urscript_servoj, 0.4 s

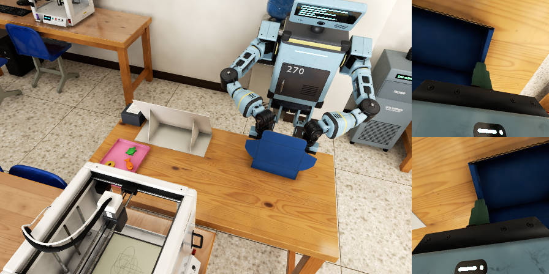R joints 75 30 -85 84 72 -83 57, 482 -164 90, 0 -1 -100, 5 100 -1, 0. L joints 76 17 -85 75 71 -82 56, 492 71 90, 1 -2 -100, 5 100 -2, 0. Torso joints 517. Base. Camera 1653 -191 1219, -71 -16 -69, -27 96 6
servoj([1.3153, 0.5241, -1.4781, 1.4693, 1.2489, -1.4449, 1.0022]) # right
rq_move(255) # right
servoj([1.3330, 0.2888, -1.4920, 1.3024, 1.2438, -1.4348, 0.9729]) # left
rq_move(255) # left
set_torso([0.517])
set_base([0.000, 0.000, 0.0000])

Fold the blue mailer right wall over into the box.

servoj([1.3147, 0.5206, -1.4813, 1.4600, 1.2413, -1.4398, 0.9986]) # right
rq_move(254) # right
servoj([1.3331, 0.2883, -1.4971, 1.2971, 1.2372, -1.4333, 0.9735]) # left
set_torso([0.515])
set_base([0.000, 0.000, -0.0002])
